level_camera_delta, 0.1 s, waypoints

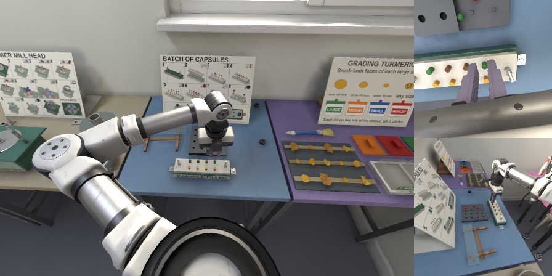R 29 523 371, 0 100 0, 100 0 7, 15. Base. Camera 601, 0 76 65, 100 0 0

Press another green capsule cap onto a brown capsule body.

R498490518500479500500
